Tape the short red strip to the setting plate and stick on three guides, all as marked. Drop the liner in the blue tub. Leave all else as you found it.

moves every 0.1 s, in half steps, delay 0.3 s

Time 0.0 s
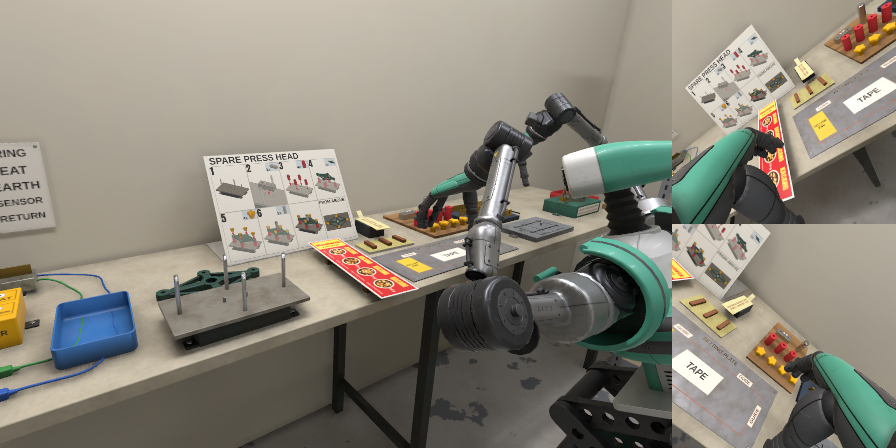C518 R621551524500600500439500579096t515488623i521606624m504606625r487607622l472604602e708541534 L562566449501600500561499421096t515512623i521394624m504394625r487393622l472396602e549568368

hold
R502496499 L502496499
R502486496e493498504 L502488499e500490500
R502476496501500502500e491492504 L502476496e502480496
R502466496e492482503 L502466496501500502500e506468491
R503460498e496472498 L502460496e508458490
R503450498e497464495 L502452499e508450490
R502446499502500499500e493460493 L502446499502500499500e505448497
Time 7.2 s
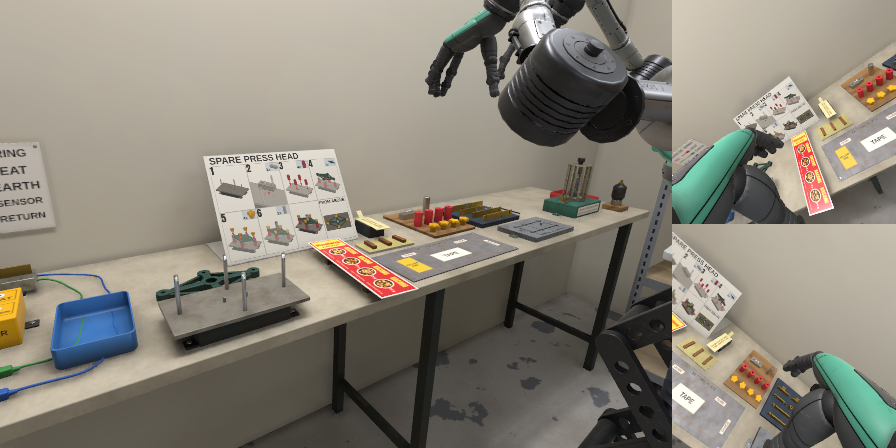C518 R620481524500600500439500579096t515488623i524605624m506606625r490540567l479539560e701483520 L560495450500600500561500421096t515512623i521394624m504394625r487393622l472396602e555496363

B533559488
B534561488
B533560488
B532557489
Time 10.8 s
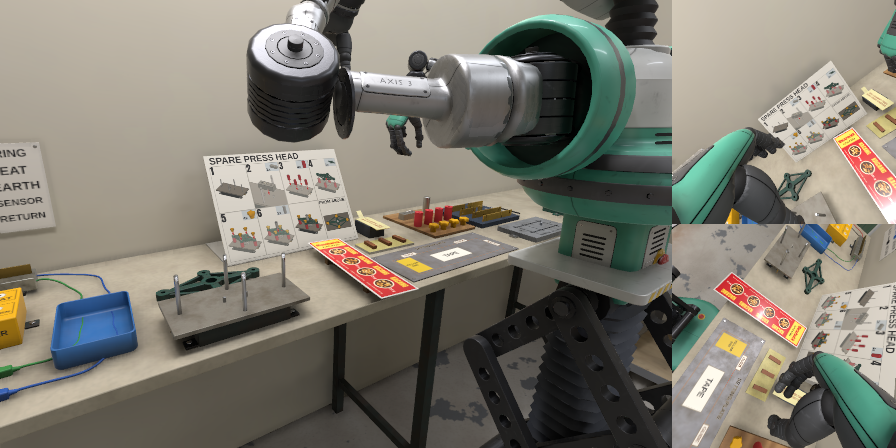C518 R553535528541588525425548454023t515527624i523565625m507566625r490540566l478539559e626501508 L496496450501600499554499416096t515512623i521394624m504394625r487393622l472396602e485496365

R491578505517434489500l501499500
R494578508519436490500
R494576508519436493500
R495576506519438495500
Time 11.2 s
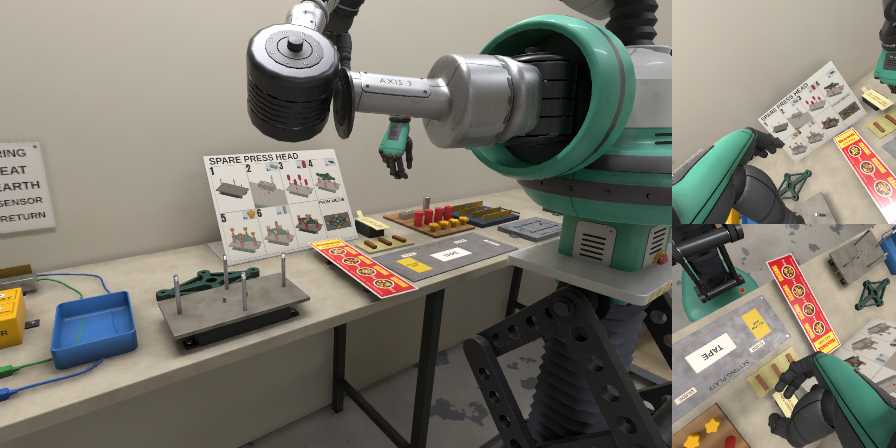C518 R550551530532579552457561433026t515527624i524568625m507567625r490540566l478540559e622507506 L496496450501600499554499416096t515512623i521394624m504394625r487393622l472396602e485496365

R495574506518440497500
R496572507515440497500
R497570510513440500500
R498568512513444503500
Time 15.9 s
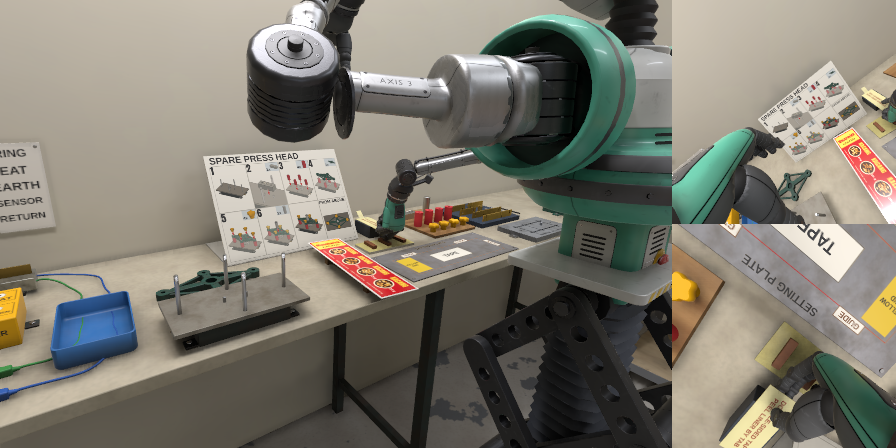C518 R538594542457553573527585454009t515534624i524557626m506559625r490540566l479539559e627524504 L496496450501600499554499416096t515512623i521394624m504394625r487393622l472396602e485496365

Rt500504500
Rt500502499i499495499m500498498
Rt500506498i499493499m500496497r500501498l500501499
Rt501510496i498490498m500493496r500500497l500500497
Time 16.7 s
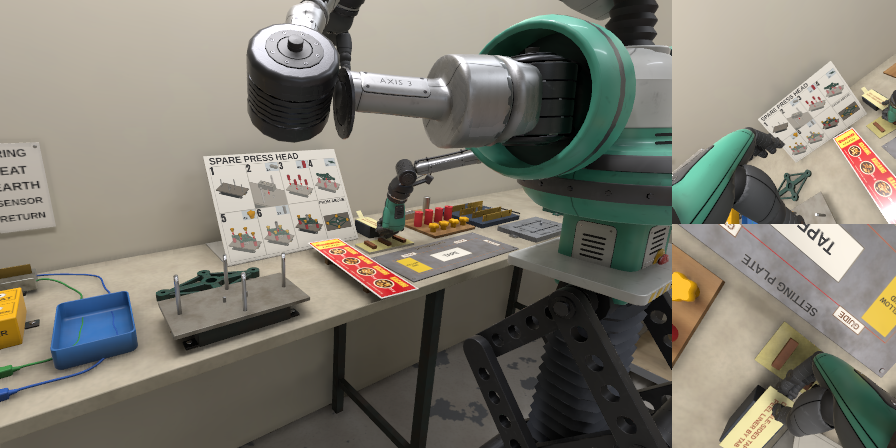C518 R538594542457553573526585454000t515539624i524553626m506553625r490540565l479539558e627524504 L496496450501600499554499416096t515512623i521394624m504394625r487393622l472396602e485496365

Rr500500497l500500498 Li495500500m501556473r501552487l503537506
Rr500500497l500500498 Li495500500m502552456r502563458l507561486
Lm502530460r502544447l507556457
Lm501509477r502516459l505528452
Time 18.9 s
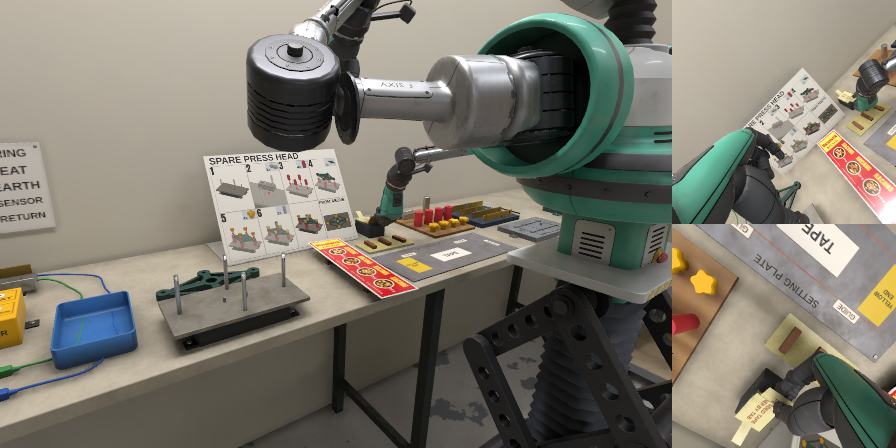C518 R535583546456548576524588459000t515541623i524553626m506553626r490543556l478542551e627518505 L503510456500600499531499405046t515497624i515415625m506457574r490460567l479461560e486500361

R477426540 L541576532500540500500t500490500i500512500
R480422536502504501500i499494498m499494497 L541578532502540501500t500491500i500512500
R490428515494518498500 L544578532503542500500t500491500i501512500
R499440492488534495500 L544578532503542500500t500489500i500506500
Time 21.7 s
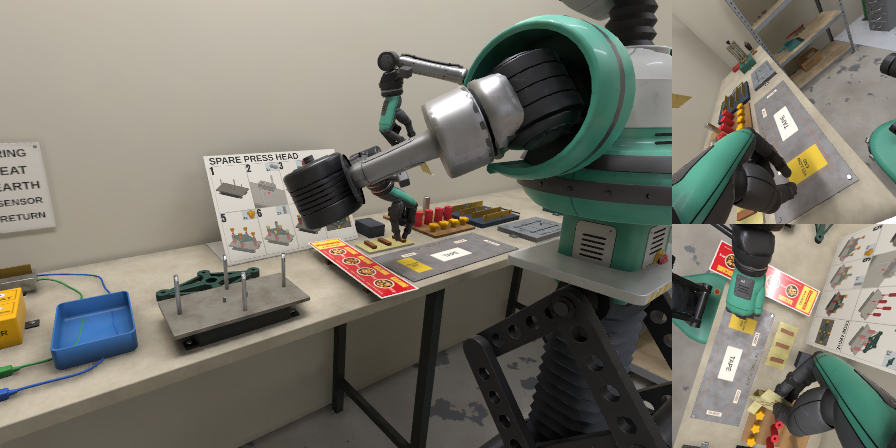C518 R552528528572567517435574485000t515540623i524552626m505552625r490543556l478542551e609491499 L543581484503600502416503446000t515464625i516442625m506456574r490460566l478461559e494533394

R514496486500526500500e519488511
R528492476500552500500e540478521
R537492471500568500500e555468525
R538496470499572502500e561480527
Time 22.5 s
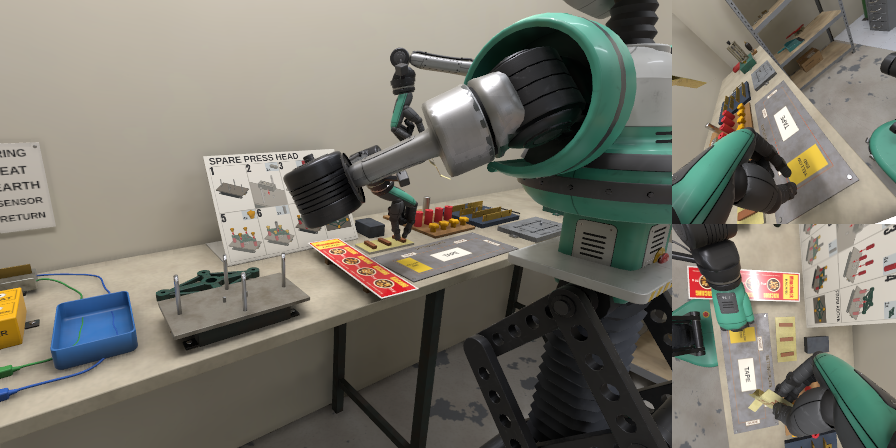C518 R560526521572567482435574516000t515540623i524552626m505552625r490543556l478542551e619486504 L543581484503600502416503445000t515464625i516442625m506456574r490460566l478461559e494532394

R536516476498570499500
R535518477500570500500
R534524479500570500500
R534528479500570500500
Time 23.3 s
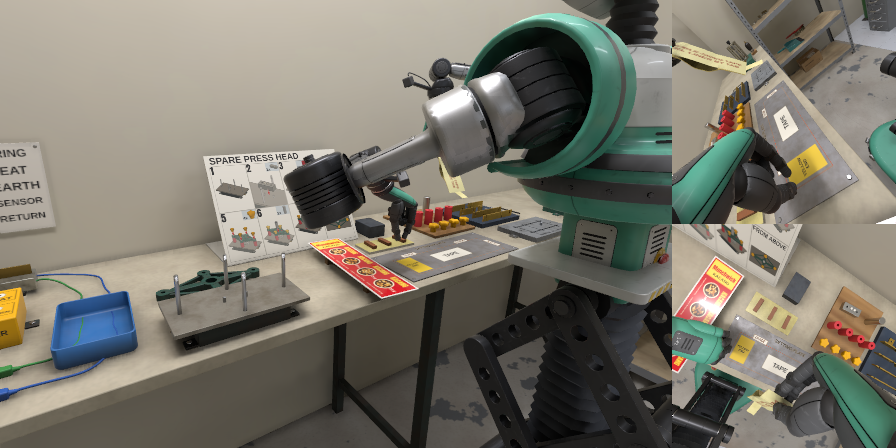C518 R573534508521567429481574564000t515540623i524552626m505552625r490543556l478542551e652489511 L543581484503600502416503445000t515464625i516442625m506456574r490460566l478461559e494532394

R522544490486562501500
R519546493482560503500
R517546496478558505500
R514548499478554508500
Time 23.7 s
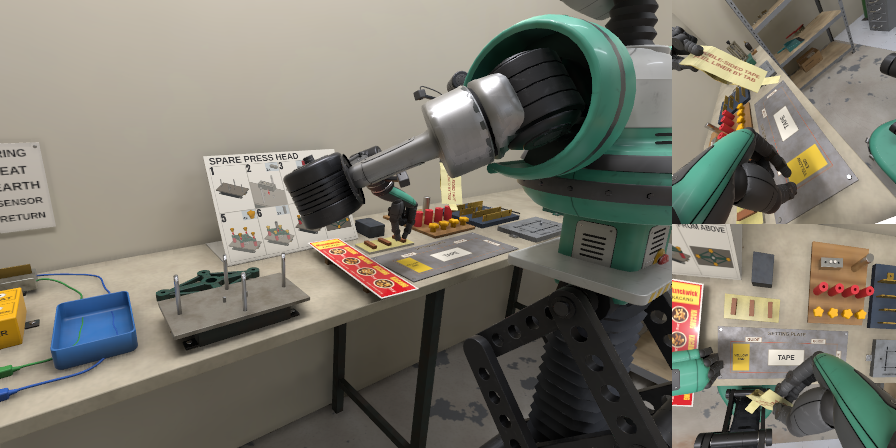C518 R576541506492564424506577564000t515540623i524552626m505552625r490543556l478542551e662492511 L543581484503600502416503445000t515464625i516442625m506456574r490460566l478461559e494533394

R513548500478552510500
R510550501480552515500
R507550501482550516500
R506550502482548516500
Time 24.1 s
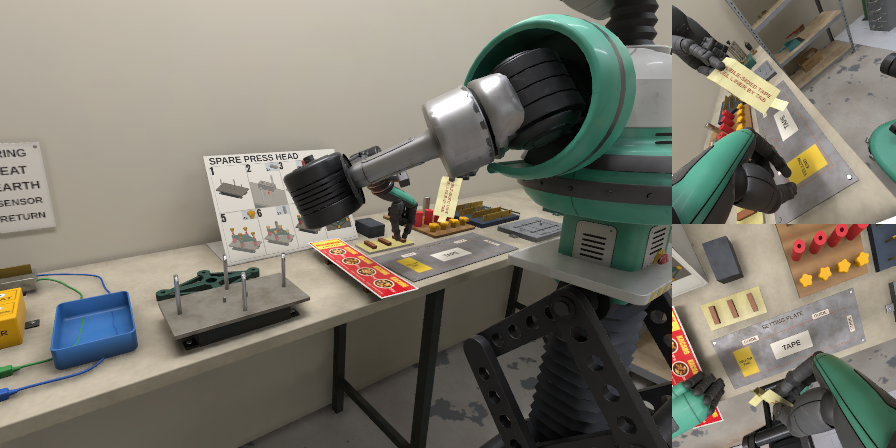C518 R577550505459551425525586545000t515540623i524552626m505552625r490543556l478542551e673498508 L543581484503600502416503445000t515464625i516442625m506456574r490460566l478461559e494532394

R505548504483544517500
R503546503485540518500
R503530503491526514500
R502512501
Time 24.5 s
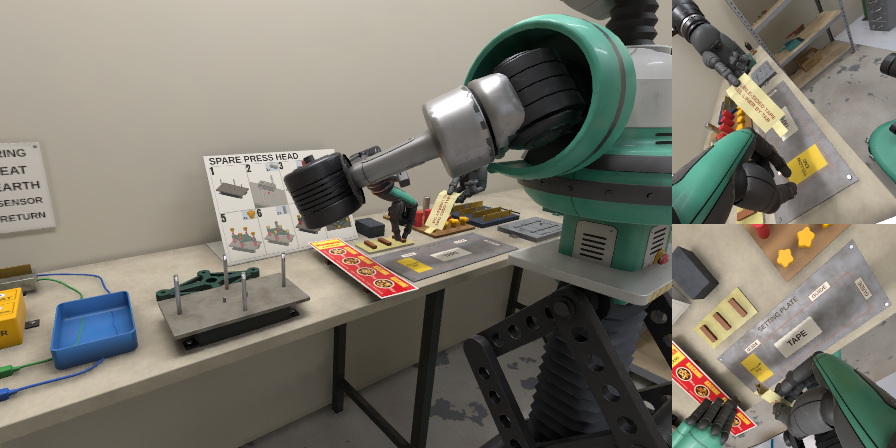C518 R577561506427534440526594521000t515540623i524552626m505552625r490543556l478542551e686504502 L543581484503600502416503445000t515464625i516442625m506456574r490460566l478461559e494532394

hold
hold
hold
hold
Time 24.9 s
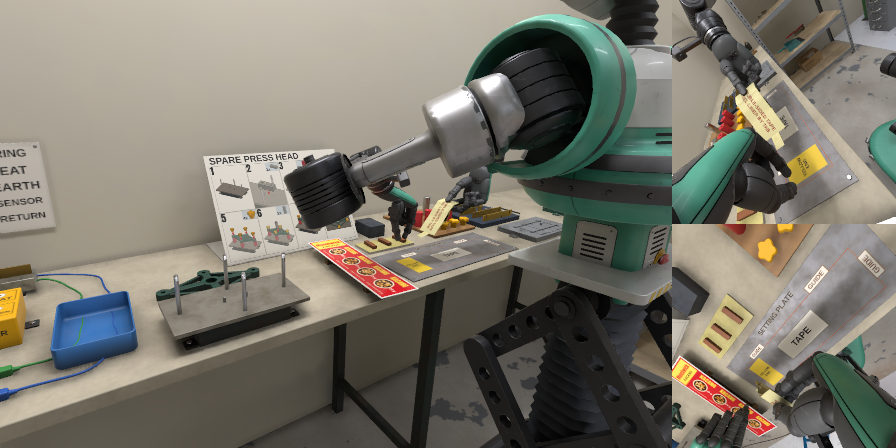C518 R577564507419527448523596515000t515540623i524552626m505552625r490543556l478542551e689506500 L543581484503600502416503445000t515464625i516442625m506456574r490460566l478461559e494532394

hold
R503530500
R509560502501498498500
R522572511502498494500
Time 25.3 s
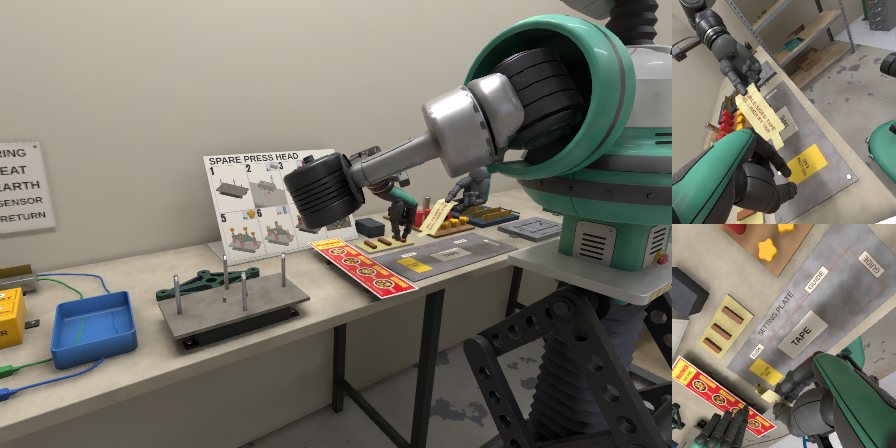C518 R577564507419527448523596515000t515540623i524552626m505552625r490543556l478542551e689506500 L543581484503600502416503446000t515464625i516442625m506456574r490460566l478461559e494532394

R533560520505500491500
R541552526509500489500e505498497
R543548526512500486500t500508497 L506500502
R539546525511500483500 L530506517
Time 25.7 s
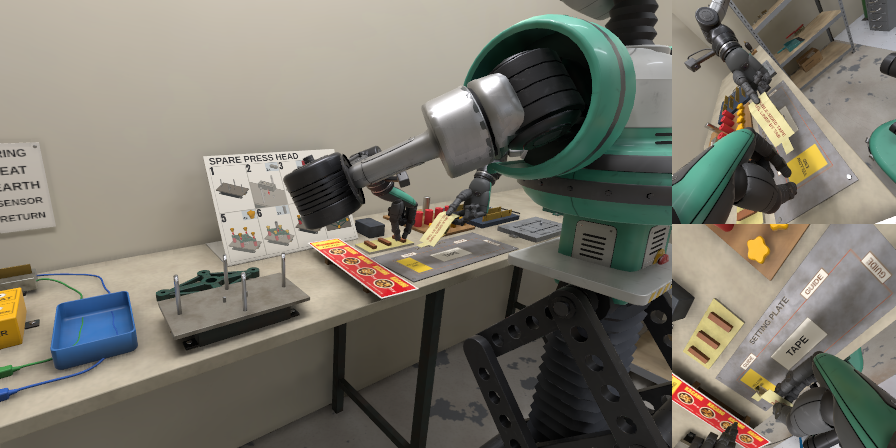C518 R580575508420529447525596516000t515540623i524552626m505552625r490543556l478542551e688508501 L543581484503600502416503445000t515464625i516442625m506456574r490460566l478461559e494532394

R535548521511500481500 L555514533
R529546519512500479500 L574516546
R523542516514502477500 L575516547502500501500
R518538513515502479500 L576516546e535510561
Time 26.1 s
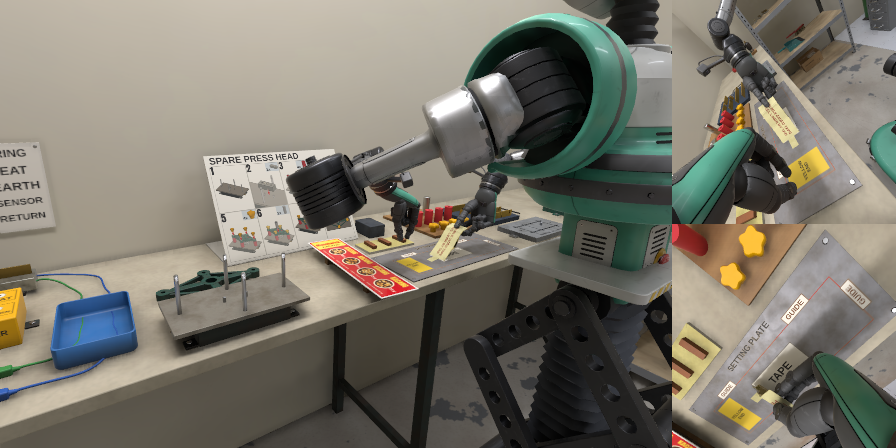C518 R588585513424541450534591523000t515540623i524551626m505552625r490543556l478542551e689508500 L546582486503600501416503446000t515464625i516442625m506456574r490460566l478461559e495533396

R514532509514500480500 L575514544
R512528507513500482500 L574514546
R512524507510500485500 L569514542
R509514505506500490500 L545510527
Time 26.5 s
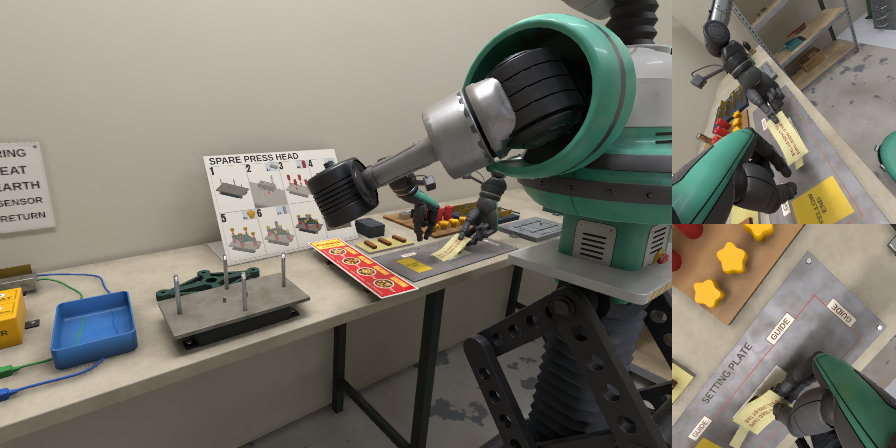C518 R593595517430556455547583531000t515540623i524551626m505552625r490543556l478542551e687509501 L561586496502600502416503446000t515464625i516442625m506456574r490460566l478461559e502536408

R506504502
hold
Rt501511497i499496498
hold
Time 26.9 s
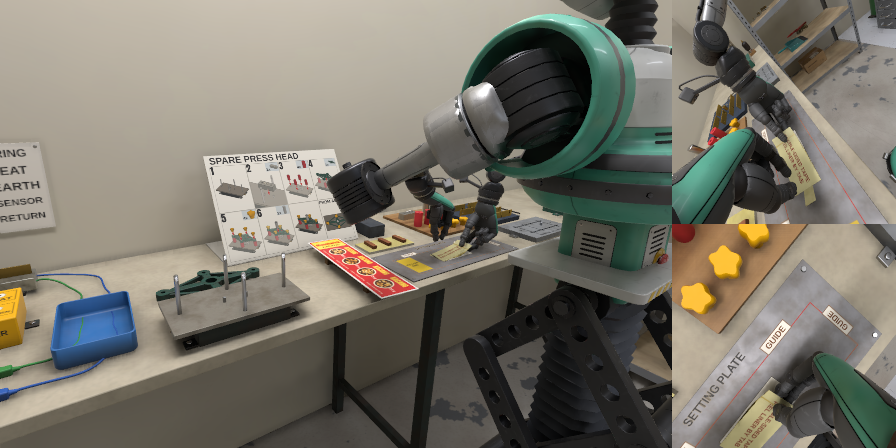C518 R595599518436564458554576536000t514539624i524550625m505551625r490543556l478542551e684510503 L572588503502600502416503446000t515464625i516442625m506456574r490460566l478461559e510538418

R504500501 L514510509
L533532523
R506500502 L539546525501500498500
L524550518
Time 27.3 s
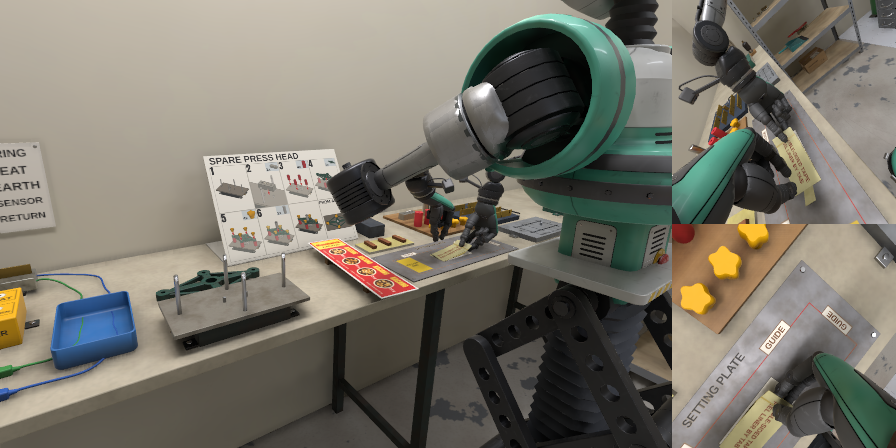C518 R595599518436565458554576536000t515539624i524551625m505551625r490543556l478542551e684510503 L572588503503600502416503446000t515464625i516442625m506456574r490460566l478461559e510538418

R505498504 L509540508
R505498504 L502530501500500500500
L500518500
L500514500
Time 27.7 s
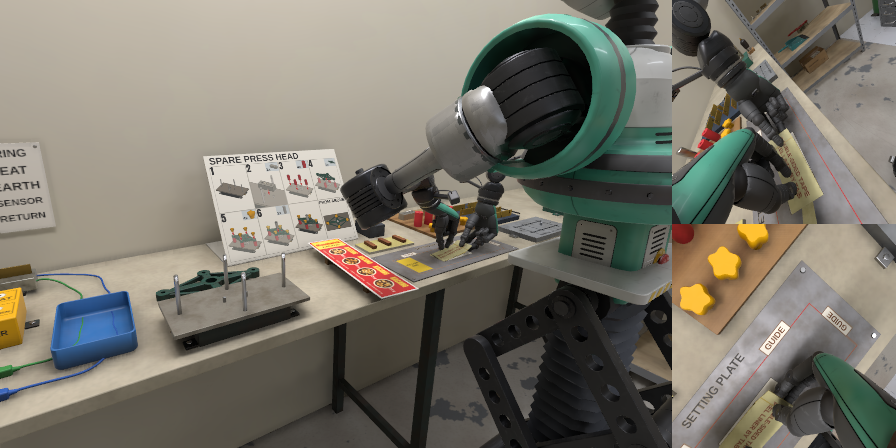C518 R595599518436565458554576536000t515539624i524550625m505551625r490543556l478542551e684510503 L578598507503600502416504445000t515464625i516442625m506456574r490460566l478461559e517542422

L503508500
hold
Lt500500499
hold
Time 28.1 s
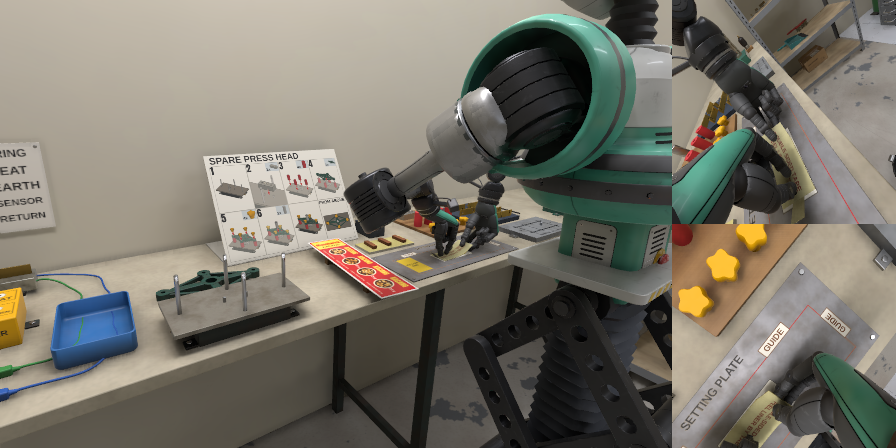C518 R595599519436565458554576536000t515539624i524551625m505551625r490543556l478542551e684510503 L578601507503600502416504446000t515464625i516442625m506456574r490460566l478461559e518543422

hold
Rt501509497i499496499m500496498
Rt500503499i499499499m500499499 L500502500
Rt500499500i500501500m500501500
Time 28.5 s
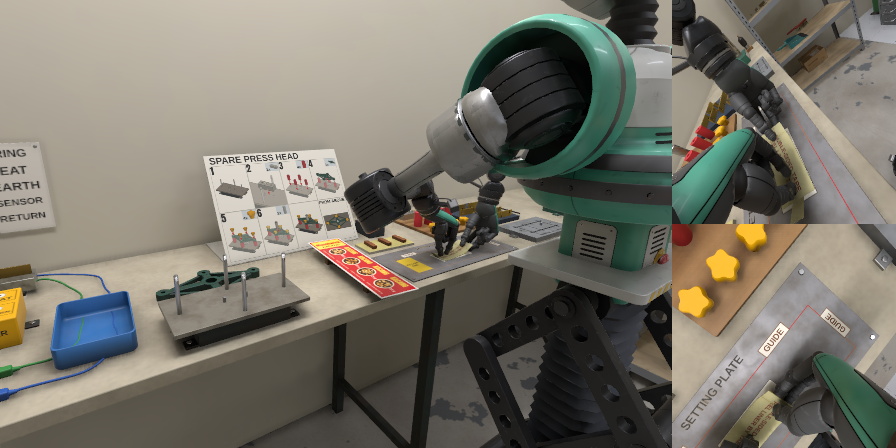C518 R595599519436565458554576535000t515539624i524551625m505551625r490543556l478542551e684510503 L578601507503600502416504446000t515464624i516443625m506456574r490460566l478461559e518543422

Rt500498500i500501500m500501500 Lt501499500
Rt500498500i500502500m500502500
Rt500498500i500502500m500503500
Rt500495500i500507500m500508500r500499501l500499501
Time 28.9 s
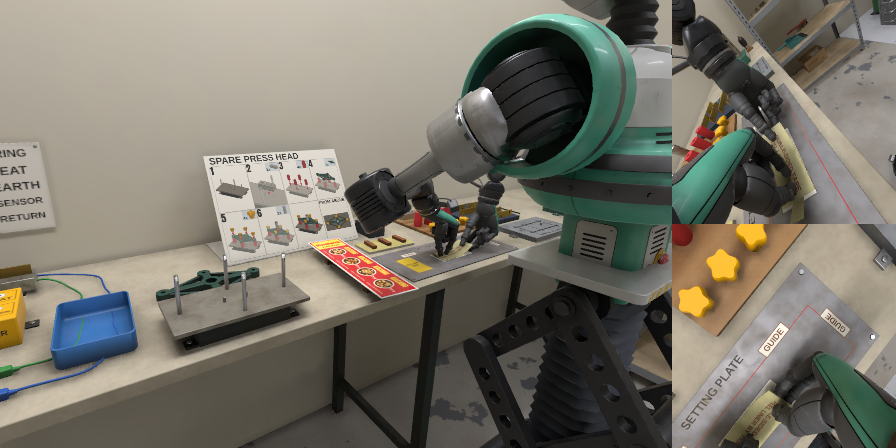C518 R595599519436565458554576535000t515538624i524552625m505552625r490543556l478542551e684510503 L578601507503600502416504446000t515465624i516443625m506456574r490460566l478461559e518543422

Rt500495500i500508500m500511501r500499502l500499504
Rt500497500m501513501r500498506l500499503
Rm501513502r500499504l501498506
Rt501500500m501514503r500497504l500500503
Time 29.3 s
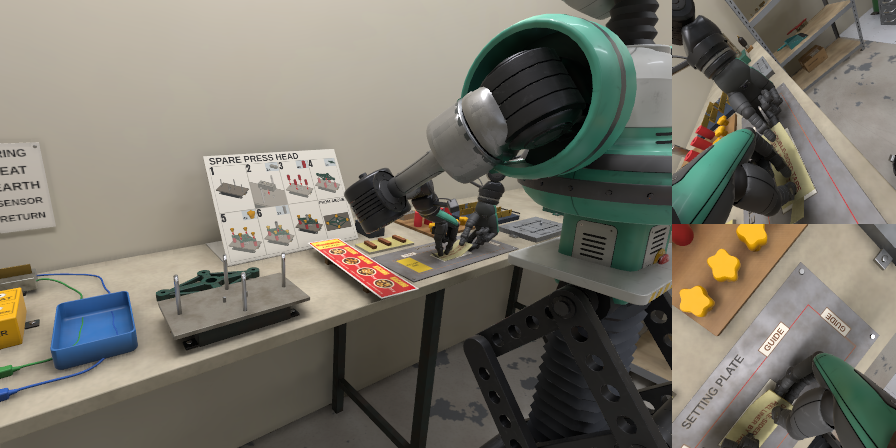C518 R595599518436565458554576536005t514535624i524556625m505553624r490542556l478541552e684510503 L578601507503600502416504446000t515464624i516442625m506456574r490460566l478461559e518543422

R503502503m501514504r500498503l500500503
R503500503m502515504r500499503l500500502
R509500505m502515505r500500502
R514500509m502514504 Li499500500
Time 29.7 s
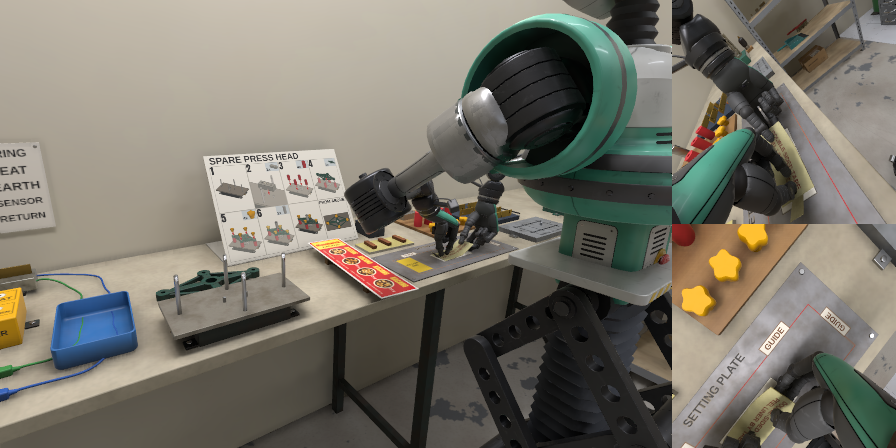C518 R595598518436565458554576536011t515532624i524561625m506557622r490539562l478540557e684510503 L578601507503600503416504446000t515464624i516442626m506456574r490460566l478461559e518543422

R520502514m501513504r500501501l501500501
R523504516r500501501 Lt500501500
R524504515r500501501
R525500513r500500501
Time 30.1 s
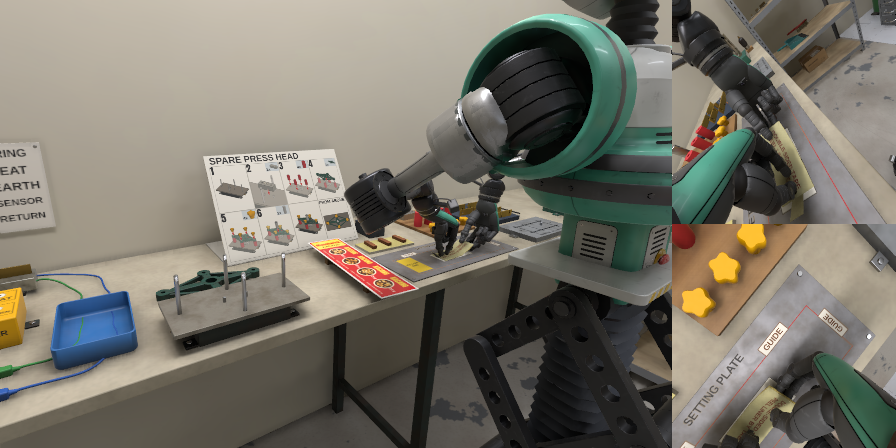C518 R597597520436565459554576536014t515532624i524561625m507562625r490539564l478539559e685509502 L578601507504600503416504446000t515464624i516442626m506456574r490460566l478461559e518543422

R528488516m500510503r500500501
R531470519
R536446522m499503501
R539424525m499493498 Li499499500
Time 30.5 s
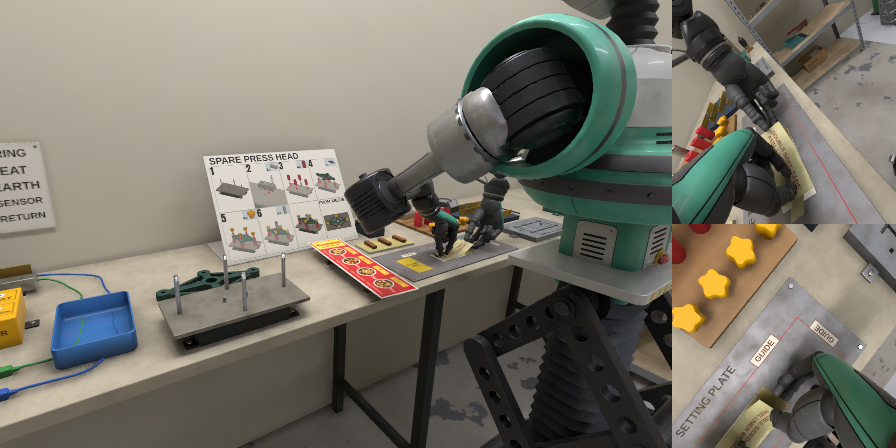C518 R601596522436565458554576536017t515532624i524561625m507568627r490540566l479540559e688508500 L578601507504600502416504446000t515464624i516443625m506456574r490460566l478461559e518543422

R539412528m500490497 Lt499500501
R536418525m500491498
R524446515 Lt499500501i499498501
Li500499500
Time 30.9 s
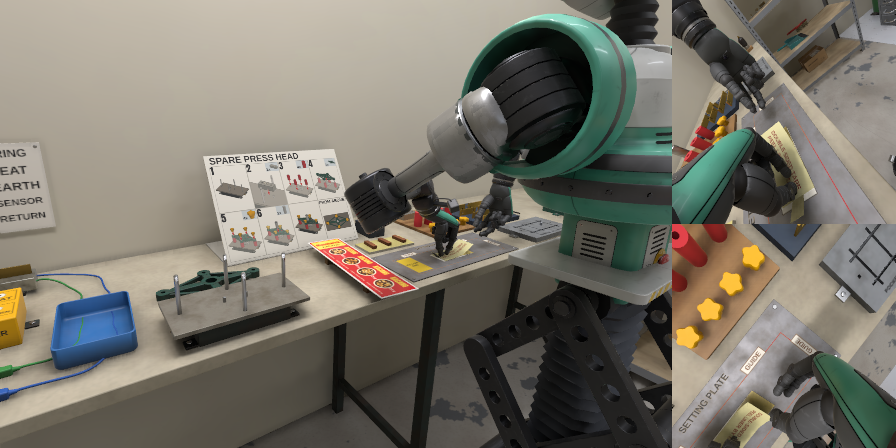C518 R608585527436565459554576536017t515532624i524561625m506568627r490540566l479540559e694505497 L578601507503600502416504446000t515464624i516443625m506456574r490460566l478461559e518543422

hold
R499502502 Li500501500
Lt499501500
hold
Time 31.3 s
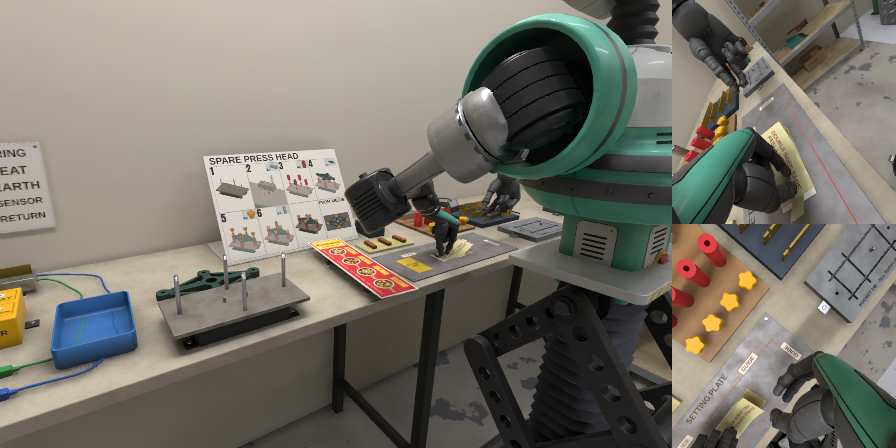C518 R612576529436565458554576536014t515532624i524561625m506561626r490540566l479540559e698503494 L578601507503600502416504445000t515464625i516442626m506456574r490460566l478461559e518543422

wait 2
L496504499t498501499
L494504498i500499499
L493504496
L493502496t501500500
L493502496
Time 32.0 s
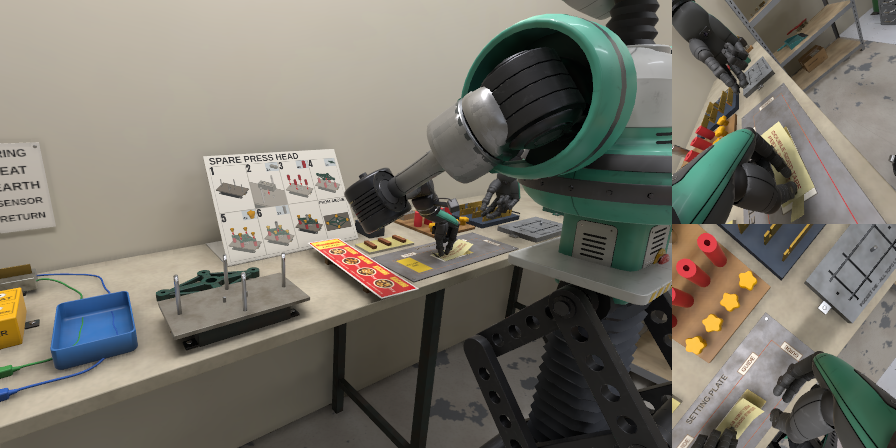C518 R612576529436565458554576536014t515532624i524561625m506561626r490540566l479540559e698503494 L578601507503600502416504446000t515464624i516442626m506456574r490460566l478461559e518543422

Lt502496499i501505499m500500499r500500499
Lt502491497i502511496m500500497r500500497l501500497
Lt502487496i503514495
Lt501490496i501510496m500500497r500500497
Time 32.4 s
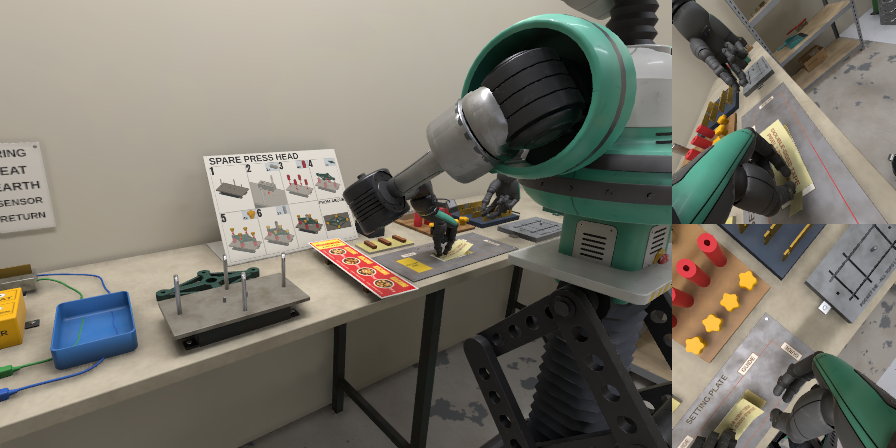C518 R612576529436565458554576536014t515532624i524561625m506561626r490540566l479540559e698503494 L577601507503600502416504446000t515462623i516442625m506456574r490460566l478461559e517543421

Lt501493497i501507497m500500497r500500497l501500497
L502500501t500494498i500506498m500500497r500500497
L506502500t500506502i499494502m500500502r500500502l500500502
L506504500m500500502
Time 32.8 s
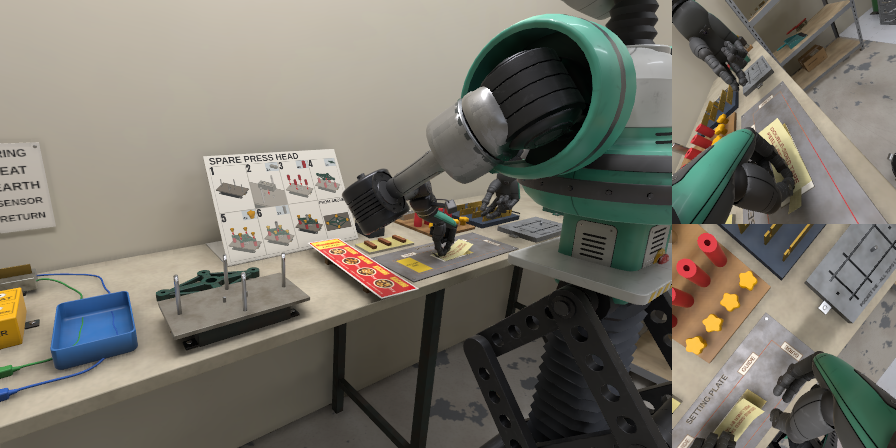C518 R612576529436565458554576536014t515532624i524561625m506561626r490540566l479540559e698503494 L577602506503600502416504446000t515458622i517448623m506456571r490460563l479461557e517543421

L504508498m500499503
L501510498t500505502m500500502r500500502l500500502
Li499496502m500500502r500500502l500500502
L503512500t501506502
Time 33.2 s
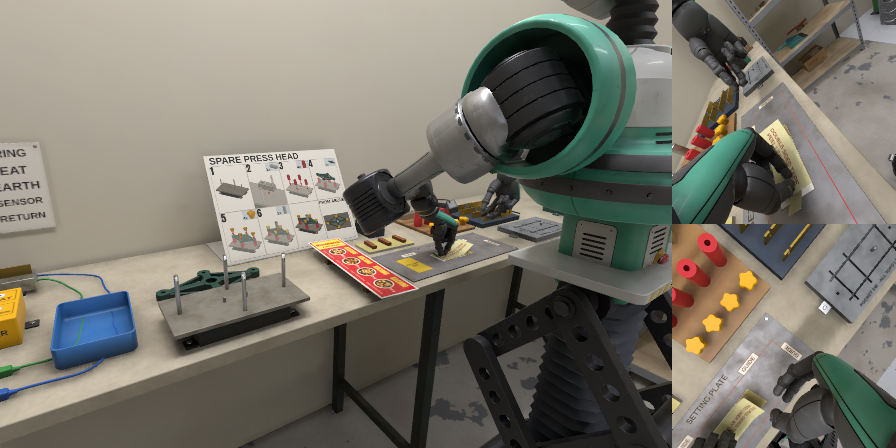C518 R612576529436565458554576536014t515532624i524561625m506561626r490540566l479540559e698503494 L577601507503600503416504445000t515461623i516445624m506456571r490460564l479461558e517543421

L506512502i499495502m500500501
L510512503t501506502i499493502
L512512505
L510514506i499493501
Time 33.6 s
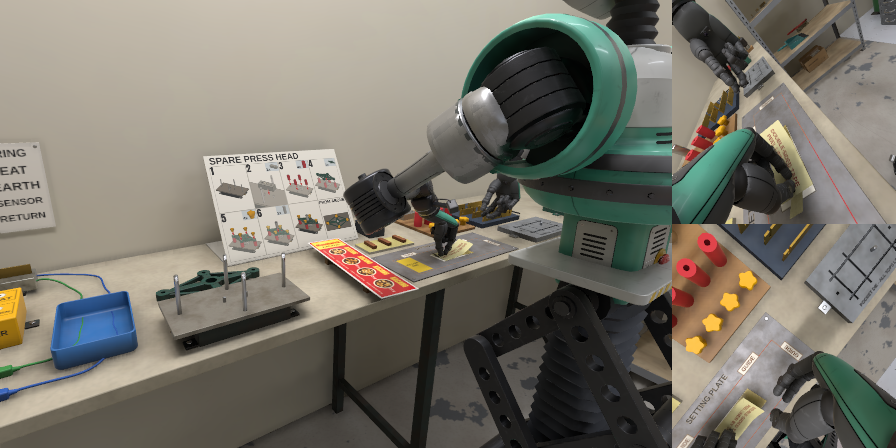C518 R612576529436565458554576536014t515532624i524561625m506561626r490540566l479540559e698503494 L578601507504600503416505445000t515462624i516446625m506456573r490460566l479461559e518543421

L506514502i499494501
hold
Lt501496499
Lt502495499
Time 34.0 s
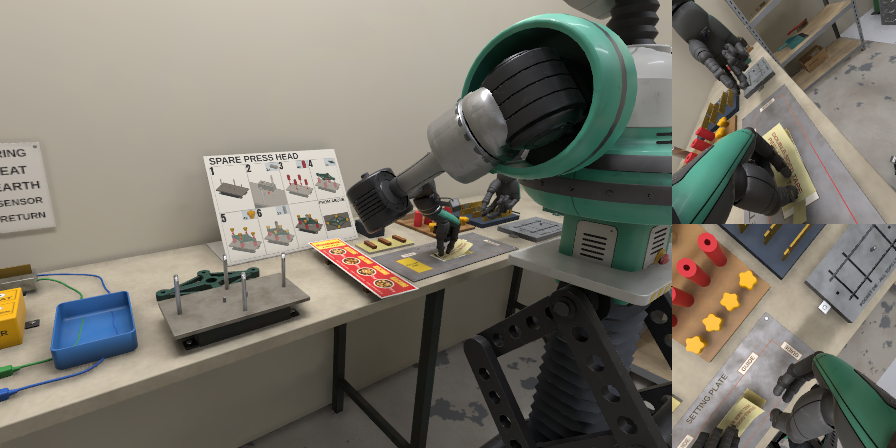C518 R612576529436565458554576536014t515532624i524561625m506561626r490540566l479540559e698503494 L580601508503600503416504445006t515470626i516442626m506456574r490460566l479461560e519543423

L503516500t502494499
L509516502t502493498
L515514507t502492498i500497501
L522514511t502491497
L524514512t501493498i499495501
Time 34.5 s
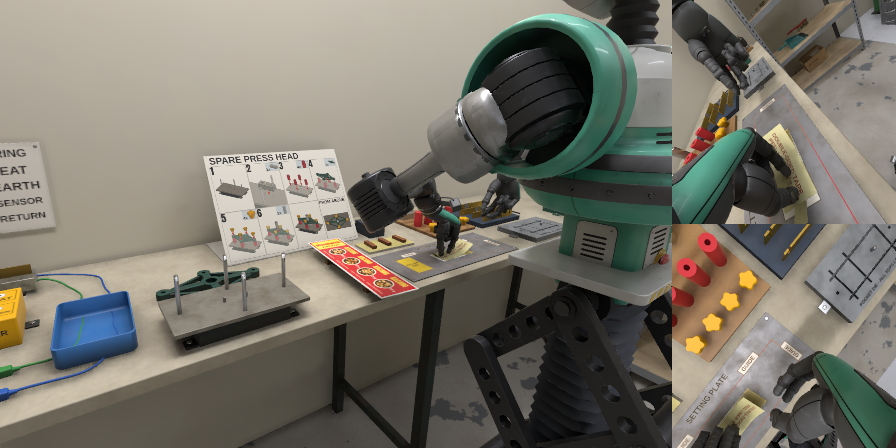C518 R612576529436565458554576536014t515532624i524561625m506561626r490540566l479540559e698503494 L580601508503600502416504445006t515470626i516441626m506456574r490460566l479461560e520543423

L522514511
L522512511i498489503
L519514511i498489503
L521514512i498488503
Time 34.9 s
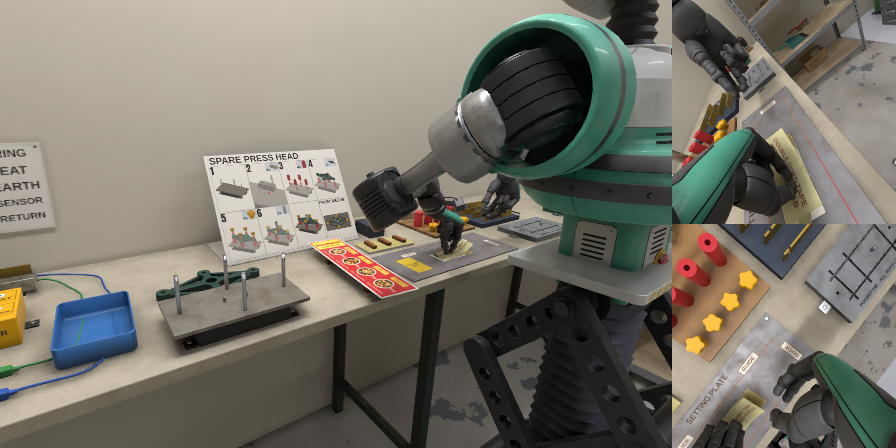C518 R612576529436565458554576536014t515532624i524561625m506561626r490540566l479540559e698503494 L584601510503600502416504446000t516463624i517447624m506456574r490460566l479461560e523543426

L521514512t500498500i498487504
L521514512i497486504e517496514
Lt499499500i497484504
Li497482504
